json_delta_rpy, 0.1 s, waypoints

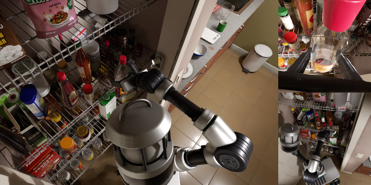R 355 240 522, 54 46 -71, 64 -77 -1, 76. Camera -187 204 1248, 54 -7 -84, 0 -100 8

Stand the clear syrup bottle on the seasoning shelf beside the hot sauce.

{"arm": {"position": {"x": 7.4, "y": -3.3, "z": 11.0}, "rotation": {"roll": -0.2, "pitch": 0.0, "yaw": 1.8}, "grip": 0.56}}
